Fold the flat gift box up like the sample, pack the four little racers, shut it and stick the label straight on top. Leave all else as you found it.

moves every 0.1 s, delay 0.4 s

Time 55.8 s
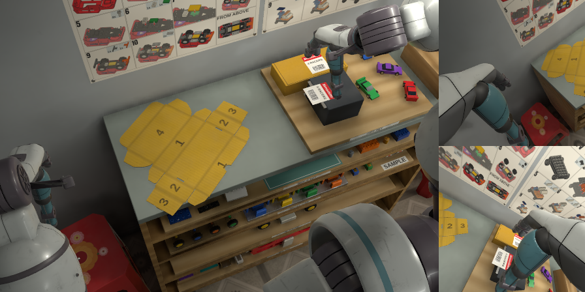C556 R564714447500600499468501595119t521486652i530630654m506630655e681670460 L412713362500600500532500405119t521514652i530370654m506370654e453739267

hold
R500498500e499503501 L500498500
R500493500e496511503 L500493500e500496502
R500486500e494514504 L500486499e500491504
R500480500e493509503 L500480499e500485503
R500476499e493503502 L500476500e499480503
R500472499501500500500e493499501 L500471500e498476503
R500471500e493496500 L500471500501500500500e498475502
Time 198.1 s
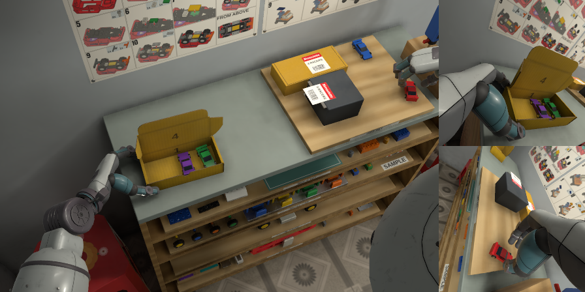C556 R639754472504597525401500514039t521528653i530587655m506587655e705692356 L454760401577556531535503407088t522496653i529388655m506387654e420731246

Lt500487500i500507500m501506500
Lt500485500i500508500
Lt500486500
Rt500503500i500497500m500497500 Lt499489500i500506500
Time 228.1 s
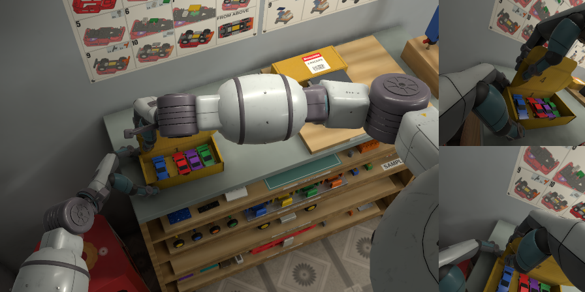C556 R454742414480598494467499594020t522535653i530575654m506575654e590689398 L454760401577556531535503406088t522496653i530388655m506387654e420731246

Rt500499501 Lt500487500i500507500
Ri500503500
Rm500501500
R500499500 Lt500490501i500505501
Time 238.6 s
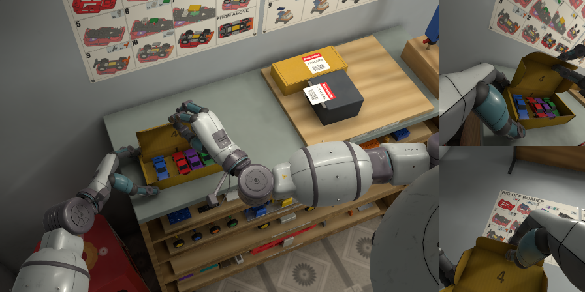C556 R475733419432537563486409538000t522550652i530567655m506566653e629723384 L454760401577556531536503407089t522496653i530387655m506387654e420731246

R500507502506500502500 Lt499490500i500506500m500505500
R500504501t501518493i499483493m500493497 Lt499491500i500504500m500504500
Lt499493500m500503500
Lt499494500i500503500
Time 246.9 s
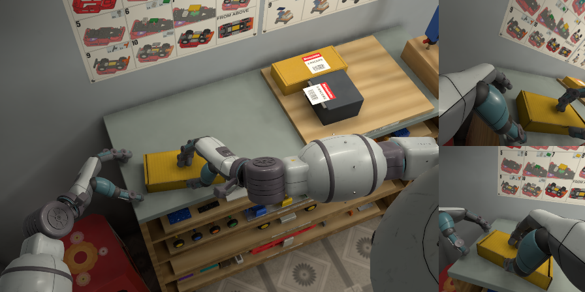C556 R481753396446584504467474591034t521531653i530585654m506585654e634717387 L444758398577556531535503407104t521505654i530380655m506380654e419729242

R509474506502505498500i500496500m499496500e500487507 L494477500t500491500i500509500m500510500
R523481515505513494500t500499500i500501500m500501500e500489506 L494476499t500490500i500510500m500511500
R535489523508519491500t500504499i500497499m500499500e499494503 L500480502503506503500t500490500i500510500m500511500
R540492528510523489500t500500501i500499500e496497502 L509487509507516507500t500491500i500510500m500511500
R543492531511525488500t500501500i500499500m500501500e492496504 L515491514511523509500t500491500i500510500m500511500
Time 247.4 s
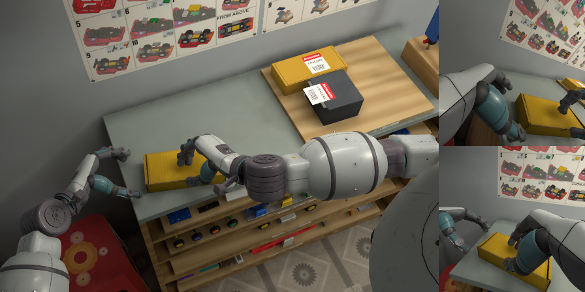C556 R482747397447584505469474592027t522534653i530581654m506581654e634714389 L443753398577556531535504407093t521499654i530386655m506386654e417726242

R543493532511526488500t500507499i500496500m500498500e489496504 L517493516512525510500t500491500i500510500m500511500
R543493532512527487500t500501500i500500501m500499500e487495505 L517493515512525511500t500491500i500511500m500511500
R543491532512527487500t500504499i500499500m500499500e485493505 L518491514512525511500t500491500i500511500m500511500
R536493526510523489500t500497501i500502501e487495505 L515494511510522509500t500491500i500511500m500511500
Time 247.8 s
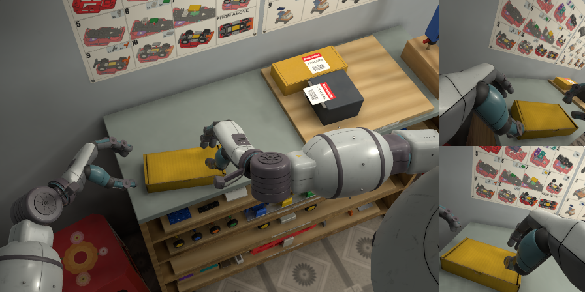C556 R499743409464588530493465593026t522535653i530580654m506581654e634712390 L445747400577560522517514402068t521488654i530399655m506400655e418728250

R526495519507516492500i500501500e490497504 L511495509507516506500t500490500m500505500
R518496514505512494500e492503500 L507496506505511505500t500489500i500507500m500505500
R516496513505511494500e494529485 L507496505504509504500t500499499i500503499m500501499
R515497513505510495500e493557467 L507497505504509504500t500496499i500507499m500505500
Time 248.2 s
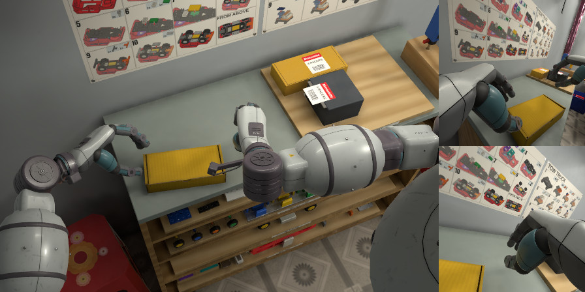C556 R515741422490586550516452586021t522538652i530579655m506580654e630710391 L452744405572568508483529406046t521478654i530411655m506413655e420731264

R522500517506513494500e490571453 L509497507506512506500t500497500i500502500m500502500
R531497524508518492500e484566450 L512494509508517508500
R537496528510522489500e479553456 L516492511510521509500t500499500
R540497531511524488500e477538465 L518493513510523510500t500498500m500499500
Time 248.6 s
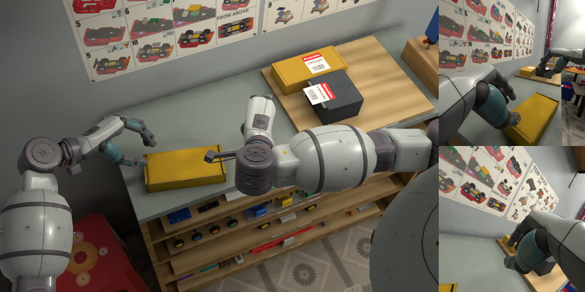C556 R524738429507582557526443578024t522536653i530580655m506580654e627721386 L455743407568574501464535413031t521470653i529419654m506419654e422731276

R539497531512523488500e479526475 L516494512510522509500t500498500
R533496526510519490500e481518481 L509495507506513506500
R524498518507514493500e485513486
R512497509505507496500e491506492
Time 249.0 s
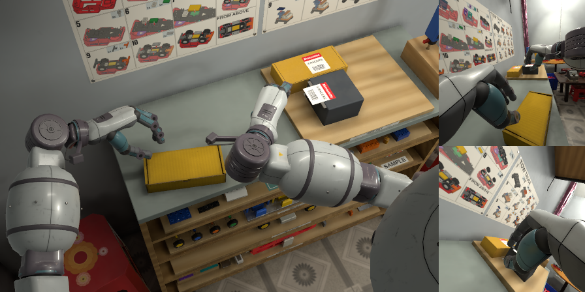C556 R540736440534572560538431562024t522536653i530580655m506580654e619743368 L461741411557582495438539432026t522466653i529420655m506420654e425728291

hold
hold
hold
hold
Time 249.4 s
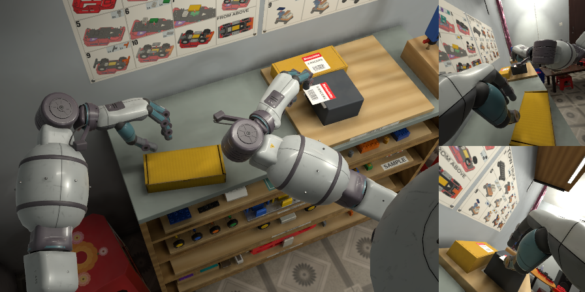C556 R550734448553562558542422546024t522536653i530580655m506580654e613748362 L463740413552585493428539442024t522465654i529420655m506419654e426726297

hold
R500499500
R500498500
hold
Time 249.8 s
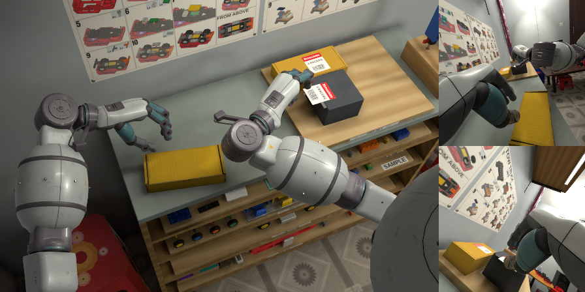C556 R551734448553561558541421545024t522536653i530580655m506580654e613748362 L463740413552585493428539442024t522465654i529420655m506419654e426726297

hold
hold
R504513502504500496500e502508491
R507525503509501492500e503515482
R509530504510500490500e504518477
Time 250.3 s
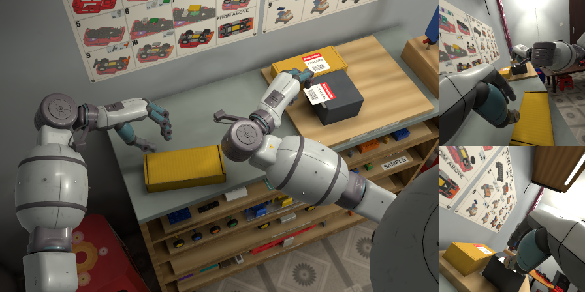C556 R551734448553561558541421545024t522536653i530580655m506580654e613748362 L463740413552585493428539442024t522465654i529420655m506419654e426726297

R509524505510500490500e503515479
R512516505507500492500e504513481
R515508505505500495500e505512482
R517502506504500497500e505510483
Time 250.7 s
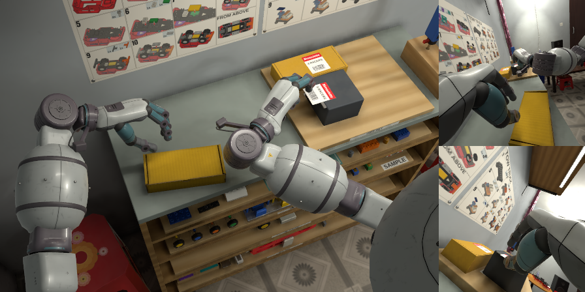C556 R553740449558553562536415539024t522536653i530580655m506580654e614751358 L463740413552585493428539442024t522465654i529420655m506419654e426726297

R516503505504500497500e505510484
R510502503503500497500e503506490
hold
hold
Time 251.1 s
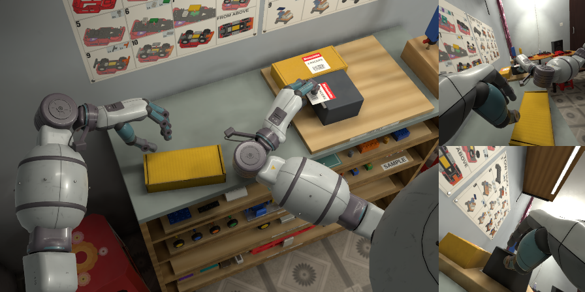C556 R559745452562540567527408530024t522536653i530580655m506580654e616758349 L463740413552585493428539442024t522465654i529420655m506419654e426726297

hold
hold
hold
Rt500504500i500496500m500498501
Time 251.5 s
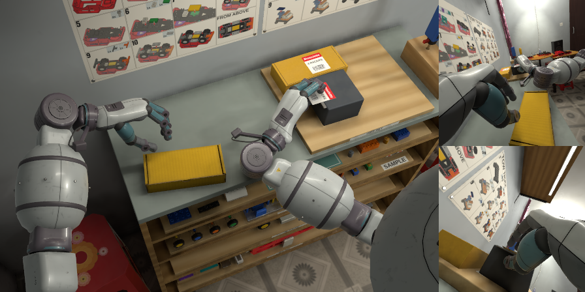C556 R562745453563537568525407527024t522536653i530580655m506580654e617759346 L463740413552585493428539442024t522465654i529420655m506419654e426726297

Rt500506500i500494500m500496501
Rm500496500
Rt500505500i500494500m500494500
Rt500505500i500494500m500494500
Ri500494500m500495500
Rt500505500i500494500m500494500
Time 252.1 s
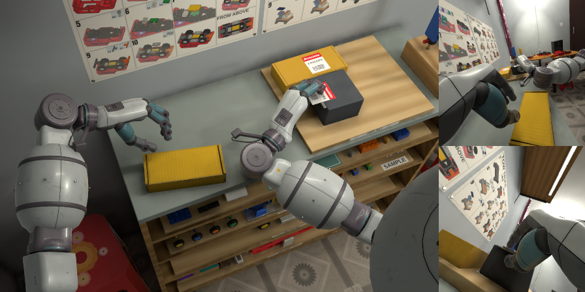C556 R562745453563537568525407527015t522541653i530575655m506577655e617759346 L463740413552585493428539442024t522465654i529420655m506419654e426726297

Rt499505500i500499500m500494500
Rt499505500i500500499m500499499
Rt500501500i500496499m500498499
Rt501504498i500493498m500496498
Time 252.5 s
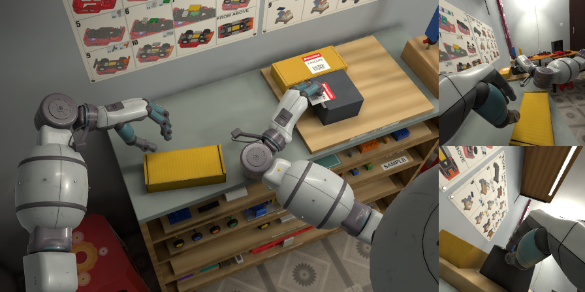C556 R562745453563537568525407527005t522545653i530570655m506572655e617759346 L463740413552585493428539442024t522465654i529420655m506419654e426726297

Rt501506497i500491498
Rt501507497i500491497m500494498
Rt501508497
Rt501508498i499491497
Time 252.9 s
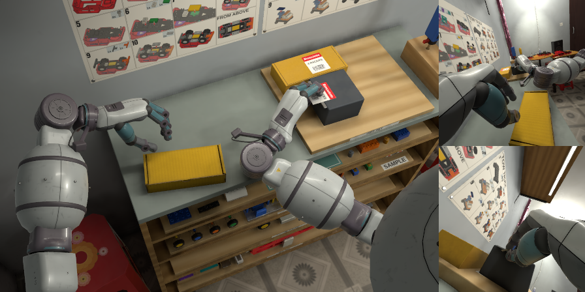C556 R562745453563537568525407527000t521549653i530568655m506570655e617759346 L463740413552585493428539442024t522465654i529420655m506419654e426726297

Rt502509497m501494497
R497499499i499491497
R494496497
R489492496m500495498
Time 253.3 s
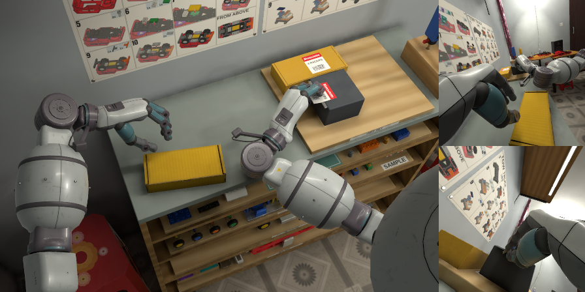C556 R562745453564537568525407527000t521551652i530566655m506569655e617759346 L463740413552585493428539442024t522465654i529420655m506419654e426726297

R484488494t503509497
R483483494t503507498i499493497m500498499
R482479493t503506499i500494498m500499500
R485481495
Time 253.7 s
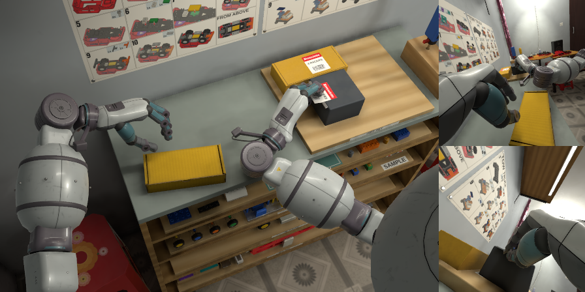C556 R560744453563537568525407527000t520551652i530565655m506567654e615759346 L463740413552585493428539442024t522465654i529420655m506419654e426726297

R492490497t503506498i500494498
hold
hold
hold
